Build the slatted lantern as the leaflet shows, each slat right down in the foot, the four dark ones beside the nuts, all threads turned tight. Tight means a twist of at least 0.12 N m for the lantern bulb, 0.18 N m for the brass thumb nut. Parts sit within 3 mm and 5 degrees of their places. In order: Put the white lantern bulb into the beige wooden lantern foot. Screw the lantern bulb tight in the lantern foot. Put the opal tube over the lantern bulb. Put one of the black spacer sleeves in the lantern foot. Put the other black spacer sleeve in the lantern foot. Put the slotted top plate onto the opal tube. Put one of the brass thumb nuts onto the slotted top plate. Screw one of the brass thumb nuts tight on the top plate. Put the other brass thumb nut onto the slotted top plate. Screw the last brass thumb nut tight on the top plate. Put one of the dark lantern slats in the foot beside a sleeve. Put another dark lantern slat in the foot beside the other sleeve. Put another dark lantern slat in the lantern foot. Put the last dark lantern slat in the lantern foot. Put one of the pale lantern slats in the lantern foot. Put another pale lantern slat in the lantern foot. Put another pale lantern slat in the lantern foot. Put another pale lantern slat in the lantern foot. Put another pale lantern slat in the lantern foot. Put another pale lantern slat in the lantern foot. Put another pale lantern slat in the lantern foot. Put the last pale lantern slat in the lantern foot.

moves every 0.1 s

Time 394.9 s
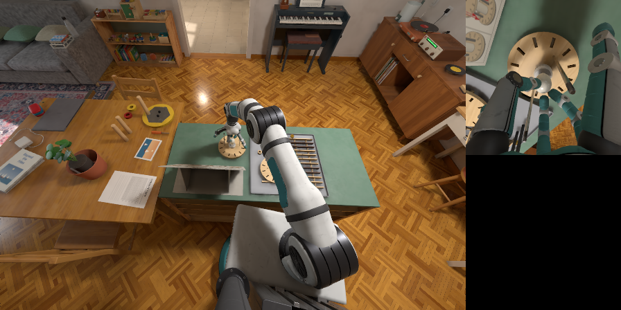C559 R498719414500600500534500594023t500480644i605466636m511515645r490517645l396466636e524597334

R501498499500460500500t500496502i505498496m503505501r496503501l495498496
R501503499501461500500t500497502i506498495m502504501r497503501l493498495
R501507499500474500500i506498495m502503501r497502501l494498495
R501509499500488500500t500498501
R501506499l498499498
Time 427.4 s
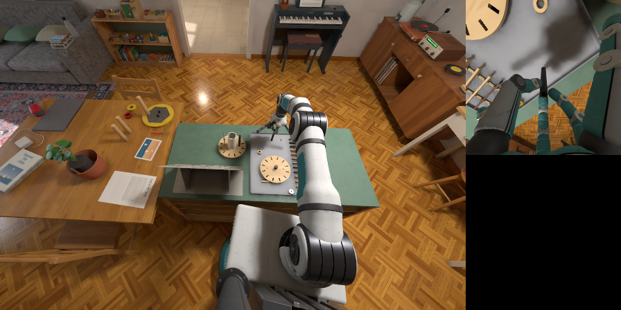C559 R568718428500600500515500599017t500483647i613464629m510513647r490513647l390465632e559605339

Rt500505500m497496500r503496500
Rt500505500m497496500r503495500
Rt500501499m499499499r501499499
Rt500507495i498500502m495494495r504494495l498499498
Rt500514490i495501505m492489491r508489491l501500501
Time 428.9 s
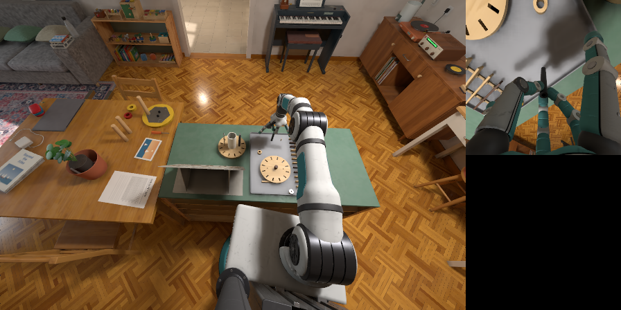C559 R568718428500600500515500599008t500488645i596469642m508509646r493509646l403469642e559605339

Ri504499497m490490492l496499497
Ri504499497
Ri504499497l496499497
Ri504499497l496498497
Rl496498496
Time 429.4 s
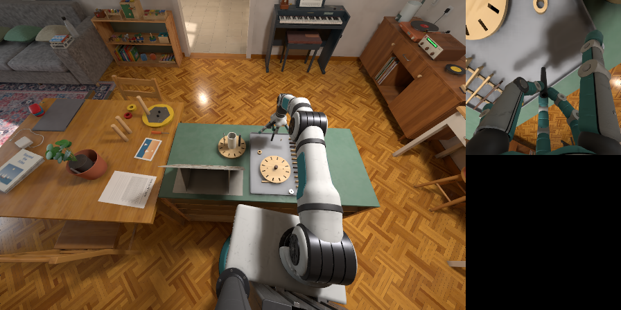C559 R568718428500600500515500599008t500488645i597469642m508509646r493510646l397467638e559605339

Ri504498497m490489491l496498496
Ri504498497l496499496
hold
hold
R500494499
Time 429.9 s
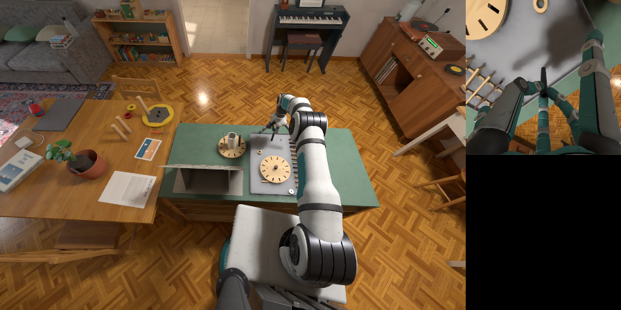C559 R568718428500600500515500599008t500489645i598468641m508509646r493510646l393465633e559605339

R500487499
R501481498
R500477498
R494474497
R486471496
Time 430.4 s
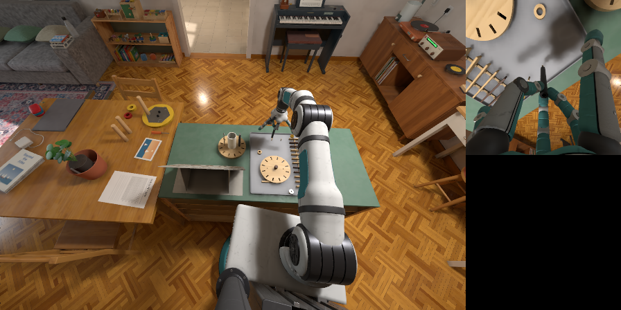C559 R566707428500600500515500599008t500489645i598468641m508509646r493510646l393465633e558597338

R473469494500499499500
R462466492500498499500
R454464490500498500500
R450464489499497500500
R448464489499497500500
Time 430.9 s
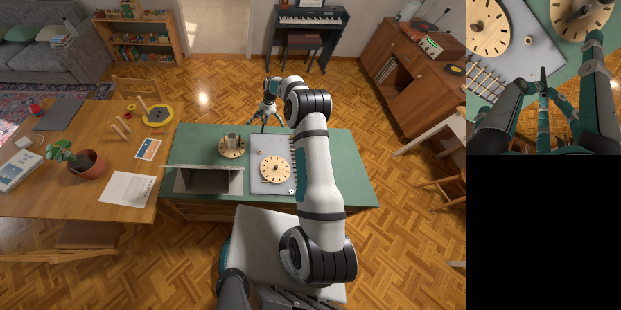C559 R543689424501600500511500599008t500489645i598468641m508509646r493510646l393465633e548580334

R449464490500498500500
R449465489500498501500
R448467489500497501500
R446474489500497500500
R443482488500497500500
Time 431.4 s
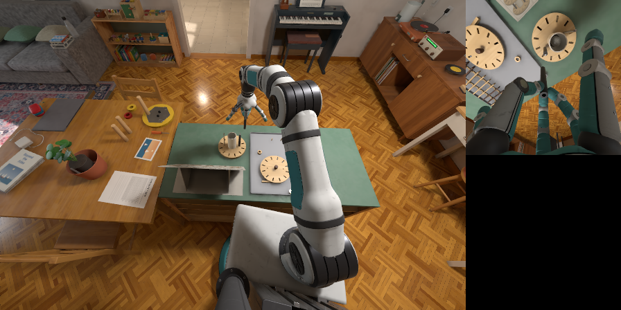C559 R513673419501600501506499600008t500489645i598468641m508509646r493510646l393465633e535570327

R441490488500497500500
R442496488
R449501489500498500500
R460502491500498501500
R477504494
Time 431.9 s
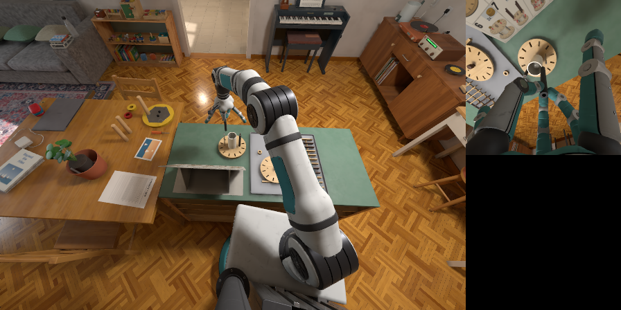C559 R487673414501600501502499600008t500489645i598468641m508509646r494510646l393465633e522572325

R490505496500499501500
R497504498
R500503498
hold
hold
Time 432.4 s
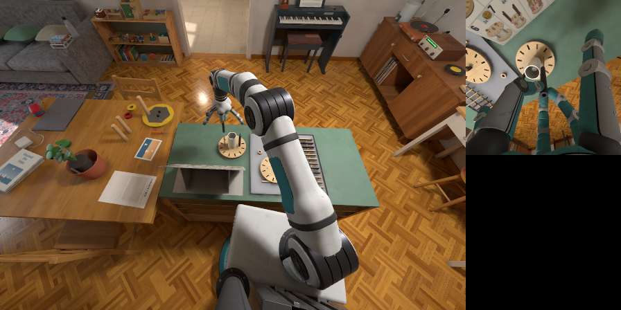C559 R485675413501600501502499600008t500489645i598468641m508509646r494510646l393465633e521574325

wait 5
R502500499
R502502499501500500500
R502503499501500501500
R502503499502500501500
R502504499501500501500
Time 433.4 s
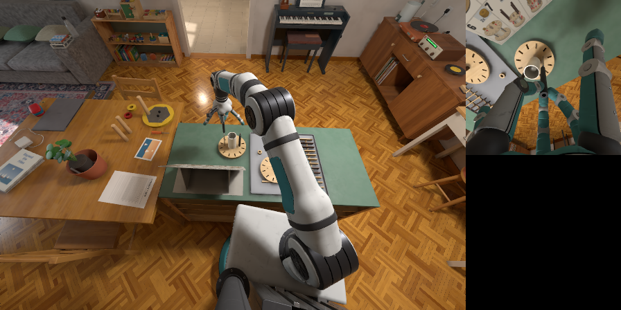C559 R486676414500600502502498600008t500489645i598468641m508509646r494510646l393465633e521573325

R501504499
R501504499
R501504498
R501504498
R501504499
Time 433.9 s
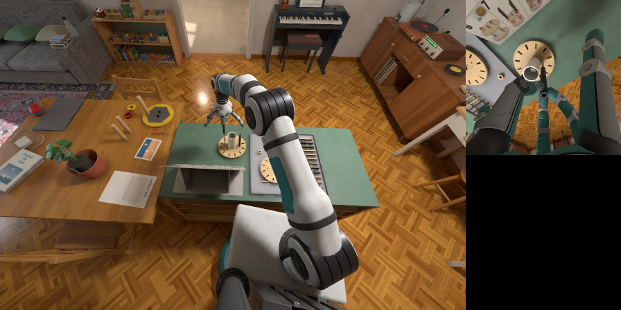C559 R486680414499600502502498600008t500489645i598468641m508509646r494510646l393465633e521575326

R501503499
R501503499
R501503498501496500500
R501503498501489500500
R501502499
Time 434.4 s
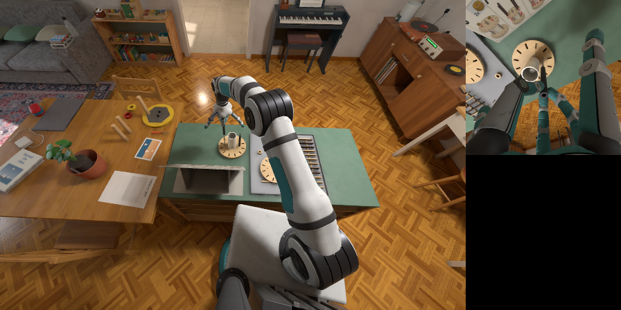C559 R486682414499600503494497600008t500489645i599468641m508509646r494510646l393465633e521575326

R501502499500505500500
R501502498500515500500
R501503498500518500500
R501503498
R501502498500496500500
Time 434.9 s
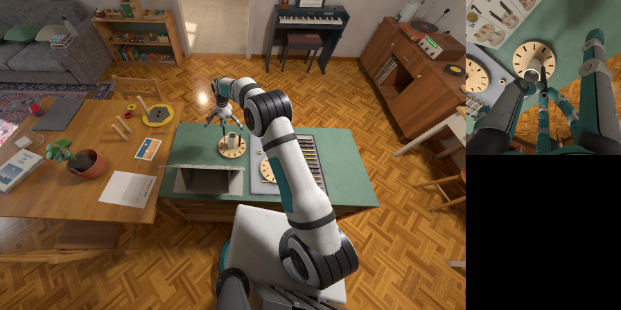C559 R486684414500600503512497599008t500489645i599468641m508509646r494510646l393465633e520576326

R501501498500489500500
R501500499
hold
hold
hold
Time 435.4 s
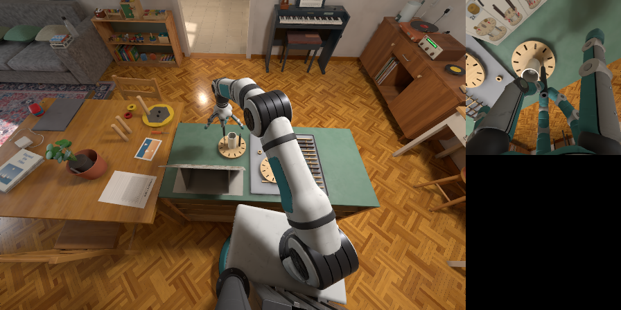C559 R486685414500600503502497600008t500489645i599468641m508509646r494510646l393465633e520577326

R501507498
R501517498
R500528499
R500534499500499501500
R501536498
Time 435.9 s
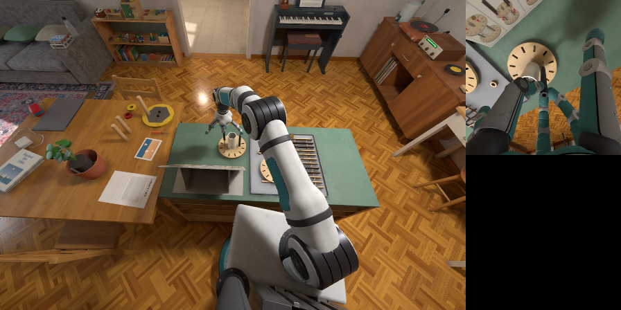C559 R486698414499600502501498600008t500489645i599468641m508509646r494510646l393465633e520584329

R501534499
R501529499
R501524498
R501516498
R501510498
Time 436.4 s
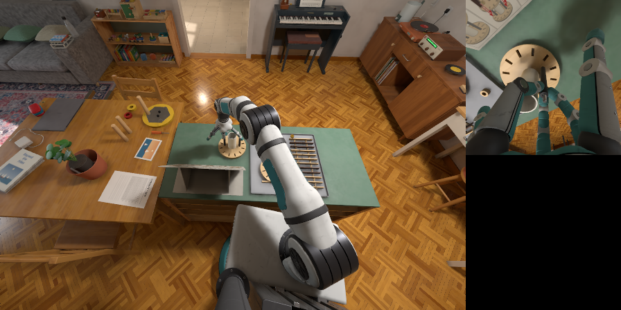C559 R486712414499600502501498600008t500489645i599468641m508509646r494510646l393465633e519593332

R500505499
R500503499
hold
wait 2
Rt500509495m495494496r505493495l498499498
R501499499500501500500t500499500i501500500m500499500r500499500l501500500
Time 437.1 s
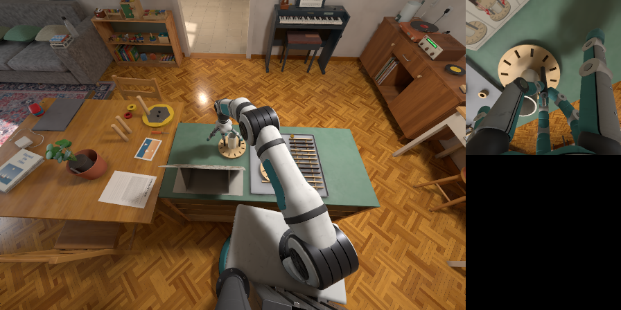C559 R485713414499600502501498600008t500489645i599468641m509509646r494510646l393465633e518595332

R501498499m500501500r500501500l501500500
R501496498500500500500m500501500r499501500l501500501
R501491498t500500499
R501484498i499500501m500501499r499501499
R503476498t500495499i499500501m503504499r497504499l499500500
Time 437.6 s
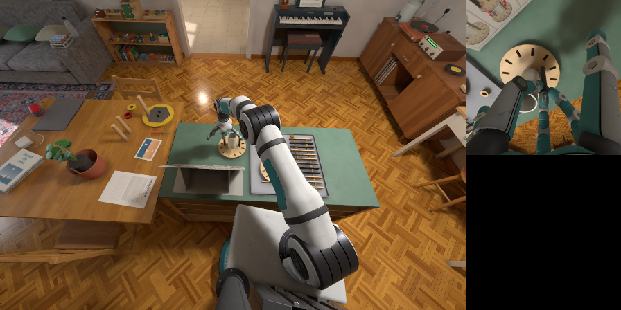C559 R486710414499600502502498600012t500486646i599468640m510511647r492512646l393465633e519592331

R507470496t500490500i507498495m505509499r494507500l497499498
R518466490t500487501i510497492m506510500r493509501
R530465483t500487501m506511501r492510501l497499498
R542468477t500489501i504499496m506510501r492510501l497499498
R550473472i504499497l497499498
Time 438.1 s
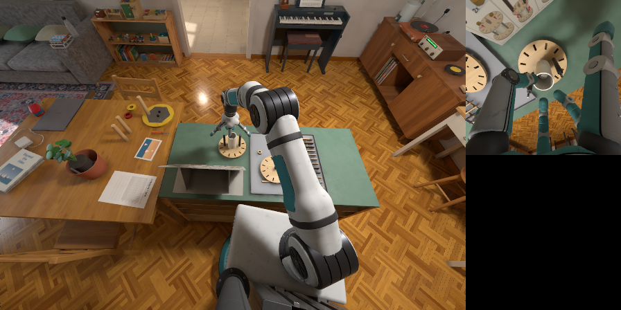C559 R498693407499600503502497600042t500470646i606466635m517523646r484523647l389464630e525572326

R556483469499501499500i504499496
R559492468
R560499468
R559503468499500500500i504498496
R556513469
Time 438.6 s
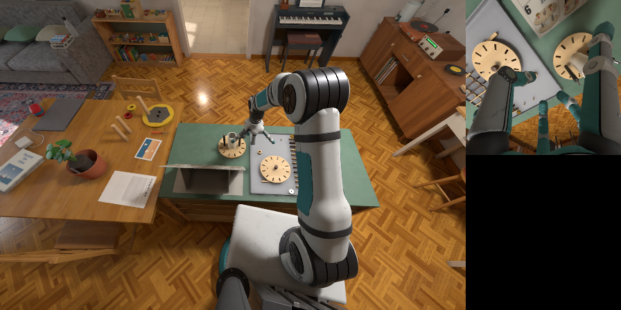C559 R528690391499600502503498600051t500467646i606466635m519527647r480527647l387463629e540555317

R554522470499501499500
R552530471
R551534472499500499500
R550536473
R547536474499501499500
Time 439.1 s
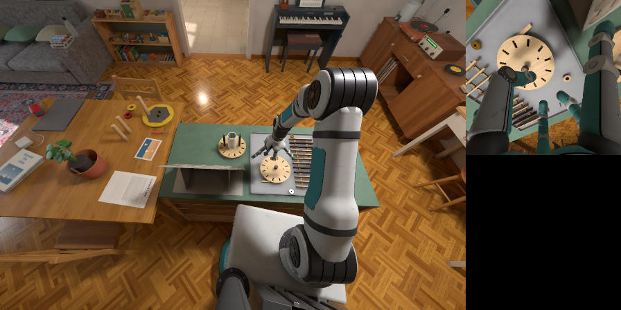C559 R556706376499600501503499600051t500467646i606465635m519527647r480527647l387463629e554558320

R538535478
R527531485
R514523491
R505514496
R501506499
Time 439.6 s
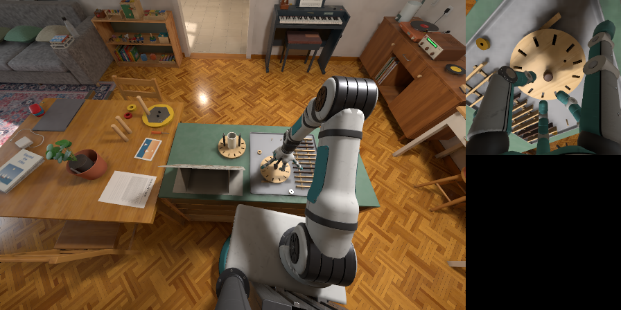C559 R568721369500600500504500600051t500467646i606465635m519527647r480527647l387463629e561566326

hold
hold
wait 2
R500500499
hold
hold
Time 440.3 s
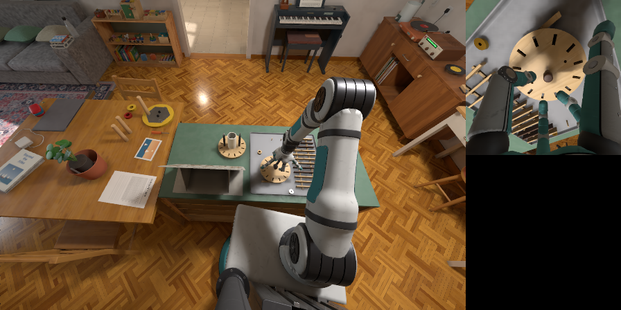C559 R568722369500600500504500600051t500467646i606465635m519527647r480527647l387463629e561567326

hold
R499504500t500503500i506498494m498497500r503496499
R497511500t500505500m497496500r504495499
R495517500
R495519500500499501500t500505500m497496500r503496500
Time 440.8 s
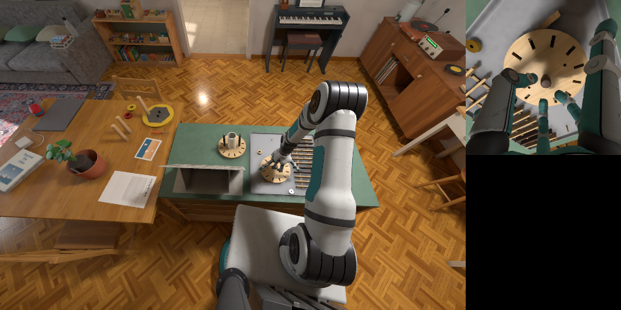C559 R566728369500600500504500600042t500471646i608465634m517524647r484523646l387463629e561571328

R496517500t500505500m497496500r502497500
R498514499t500505500m497496500r502497500
R500510499t500505500m497496500r503496500
R501507499t500505500m497496500
R501505499t500505500m497496500r503496500
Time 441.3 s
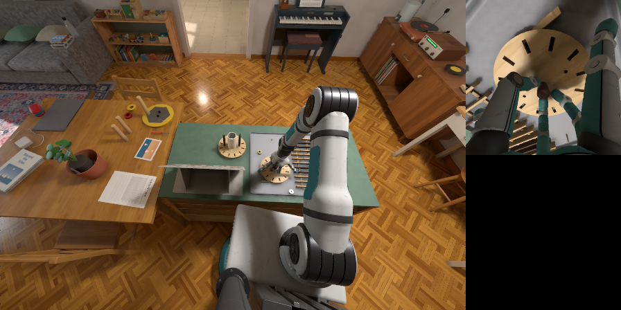C559 R565734370500600500503500600028t500479647i608464633m513518647r487518646l387463629e561577331

Rt500505500m497495500r503496500
R500500499t500505500m497495500r503496500
Rt500505500m497495500r503496500
Rt500499500m497495500r503496500
Rt500506497m496495497r503496497
Rt500518489i502500498m490487490r509487491l503501503
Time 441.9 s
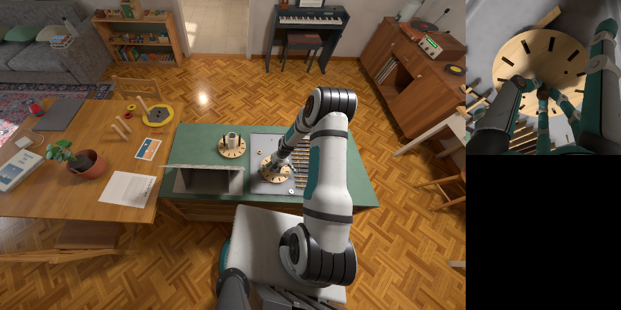C559 R565735370500600500503500600019t500482647i608464633m510513648r490514647l387463629e561577332

Rt500529480i499501501m485480483r514481484l506502505
Rt500530477i496502503m484478481r515479482l507503506
R501498499i496501503r516478482l506502505
R501497499t500529479i497501502l506502505
R501495499i499500501l506502505
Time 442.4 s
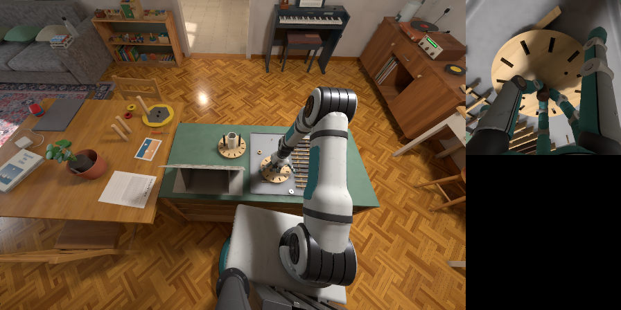C559 R565735370500600500503500600015t500485645i600467640m509513646r491514646l395466636e561577332

R501487499t500528480l506502504
R501477499
R501461499
R501447499l504501502
R501437499r515477482l506502503
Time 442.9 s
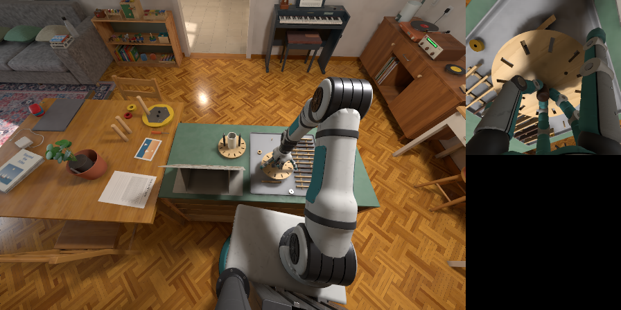C559 R565719370500600500503500600015t500485646i600467640m509513646r491514646l402468641e560564324

R500434499
R496438502i500501500l505502503
R489446507l505502502
R475463516500499500500
R461479525
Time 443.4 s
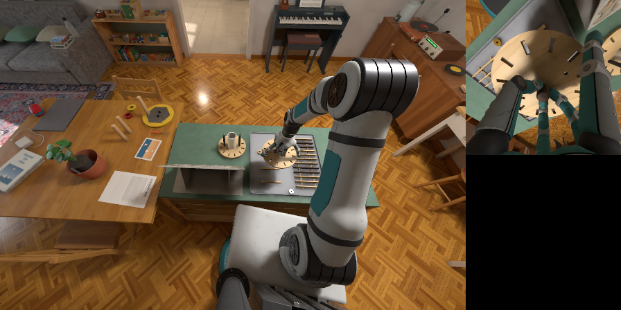C559 R560690374500600501503499600015t500485646i597469642m509513646r490514646l410471645e554547310

R451491531
R446496534
R444498535500499500500
R444498535
R445498534
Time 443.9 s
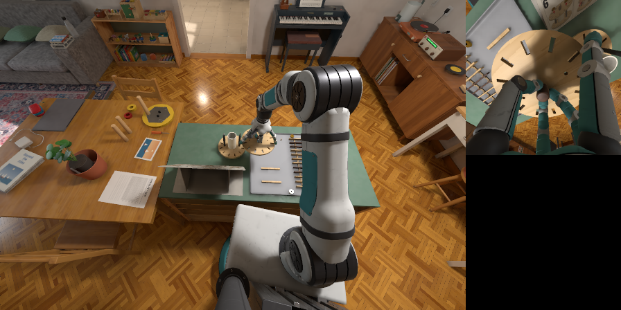C559 R531687392501600500502500600015t500485646i597469642m509513646r490514646l411472645e541555318

R445498534
R445499535501499501500
R447501534
R457505527
R468509519
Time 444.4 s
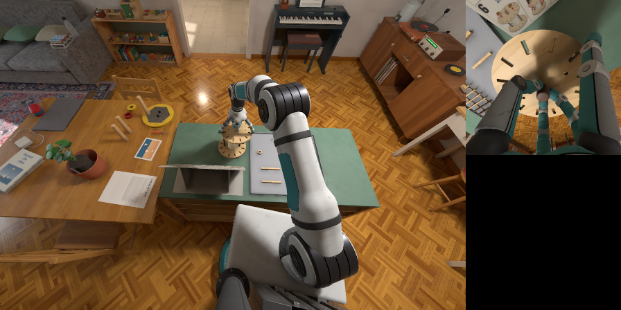C559 R503689410501600500501500600015t500485646i597469642m509513646r490514646l411472645e528572327

R483511510
R494511504
R500507500
R501504499
hold
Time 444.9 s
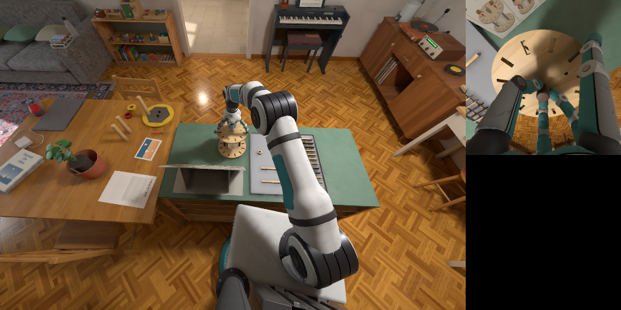C559 R498694414500600500501500600015t500485646i597469642m509513646r490514646l411472645e525579329

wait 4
R501498498
hold
hold
hold
R501499498i503498498m485477481r515476481
R501501498500499500500
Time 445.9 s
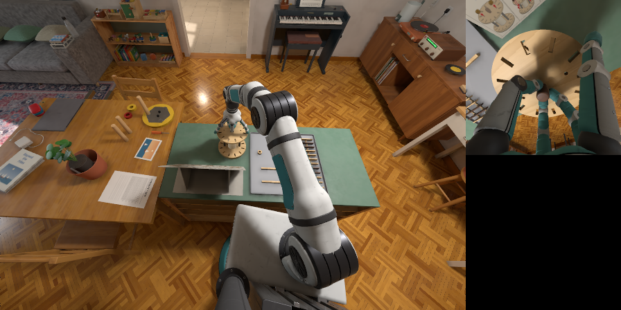C559 R498695413500600500501500600015t500485646i597469642m509513646r490513646l411472645e525579329

R501503499
R500503499501499501500
R500503498
R501503498
R501503499
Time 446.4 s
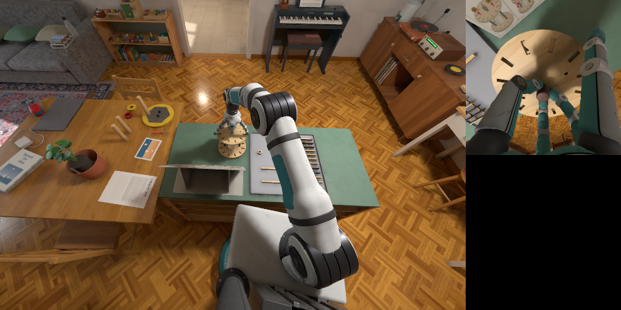C559 R498697413499600501499499600015t500485646i599468640m509512646r490513646l411472645e525580330

R501503499
R501504499
R501504498
R501503498
R501503498
